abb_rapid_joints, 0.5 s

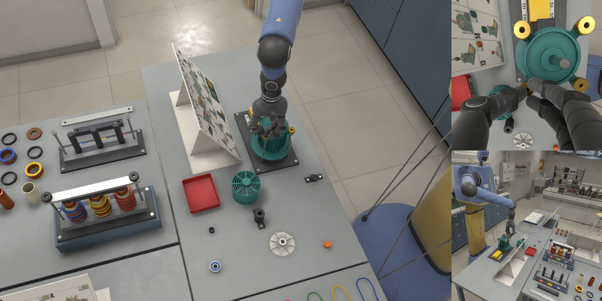R joints 97 48 -118 111 -67 -4 -21, 676 -298 203, 0 0 -100, -99 13 0, 0, tips 0 -11 176, 15 11 179, -15 10 179. Torso joints 901. Base. Camera 1033 484 1357, -15 -54 -83, -96 27 0
MoveAbsJ [96.7,47.7,-118.3,111.4,-66.8,-4.1,-20.9], vmax, fine, tool0;
g_MoveTo 0.0;
Set_thumb [0.0,-10.7,176.4];
Set_index [15.2,10.6,179.1];
Set_middle [-15.2,9.7,178.8];
Set_torso [900.5];
Set_base [0.0,0.0,0.0];

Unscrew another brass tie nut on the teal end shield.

MoveAbsJ [99.9,46.5,-123.1,111.6,-63.7,-2.8,-75.5], vmax, fine, tool0;
Set_thumb [0.0,0.6,171.5];
Set_index [15.2,-0.4,174.7];
Set_middle [-15.2,0.4,174.8];
Set_torso [899.2];
